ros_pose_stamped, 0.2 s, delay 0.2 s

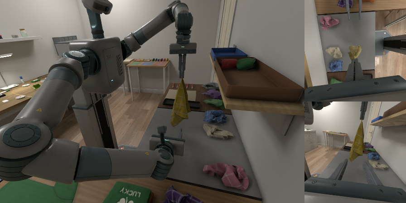R 510 -227 938, 0 97 -26, 100 0 0, 61. L 520 10 1129, 0 0 -100, -100 -9 0, 2. Camera 591 -769 1377, -27 85 -46, 96 28 -5
right_pose: {position: {x: 0.5099, y: -0.2265, z: 0.9382}, orientation: {x: -0.563, y: -0.560, z: -0.430, w: 0.430}}
right_gripper: {position: 0.0612}
left_pose: {position: {x: 0.5195, y: 0.0099, z: 1.1291}, orientation: {x: -0.737, y: 0.676, z: 0.000, w: 0.000}}
left_gripper: {position: 0.0016}

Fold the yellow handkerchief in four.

right_pose: {position: {x: 0.5101, y: -0.2266, z: 0.9381}, orientation: {x: -0.563, y: -0.560, z: -0.430, w: 0.430}}
left_pose: {position: {x: 0.5196, y: 0.0099, z: 1.1291}, orientation: {x: -0.737, y: 0.675, z: 0.000, w: 0.000}}
left_gripper: {position: 0.0018}
